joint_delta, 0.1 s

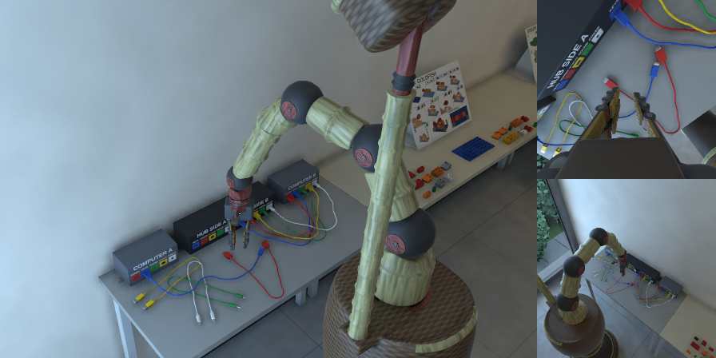R joints -14 33 38 82 1 26 51, 593 140 85, 1 1 -100, -63 -78 -1, 27. Torso joints 344. Base. Camera -592 879 1423, 65 -46 -61, -57 -82 3

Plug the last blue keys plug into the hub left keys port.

R542490515521488480542500 B500500500
